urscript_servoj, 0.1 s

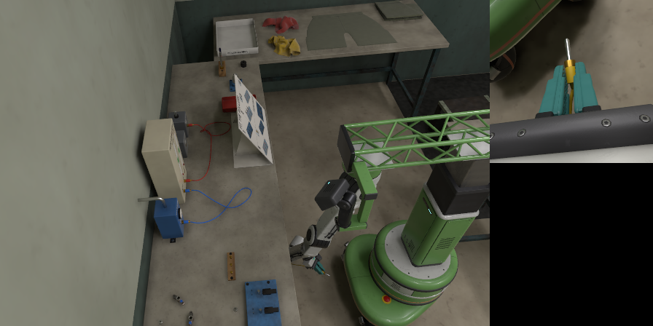R joints -20 21 114 29 -57 -67 -10, 386 -49 284, -53 37 -77, 57 82 0, 13. Torso joints 304. Base. Camera 771 878 2252, -1 -67 -74, -99 9 -6
servoj([-0.3480, 0.3591, 1.9817, 0.5144, -1.0013, -1.1621, -0.1748])
rq_move(220)
set_torso([0.304])
set_base([0.000, 0.000, 0.0000])

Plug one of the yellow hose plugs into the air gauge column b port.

servoj([-0.3014, 0.3499, 1.9388, 0.4739, -1.0083, -1.1487, -0.1555])
rq_move(255)
set_torso([0.329])
set_base([0.000, 0.000, -0.0001])
